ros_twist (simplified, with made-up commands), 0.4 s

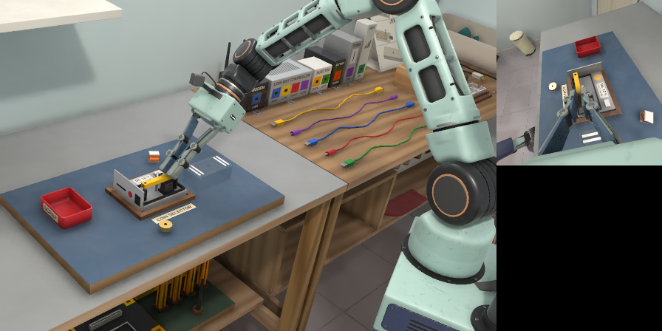R 582 18 99, 24 65 -72, 94 -34 0, 10. Camera 83 977 757, 29 -81 -50, -90 -41 15

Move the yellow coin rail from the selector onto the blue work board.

twist: {linear: {x: 0.000, y: 0.000, z: 0.031}, angular: {x: 0.00, y: 0.00, z: 0.00}}
gripper: {position: 0.000}
